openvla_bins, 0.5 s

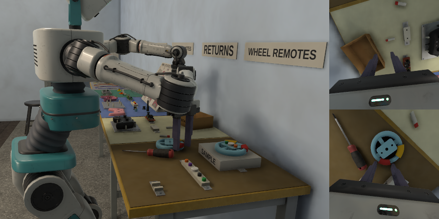R 64 131 1058, -4 98 22, 70 -13 70, 53. L 57 -13 1386, -4 98 22, -98 1 -21, 48. Base. Camera 379, 4 -98 -22

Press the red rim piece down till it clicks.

135 113 143 128 128 128 105 128 128 128 128 128 128 96 128 128 128
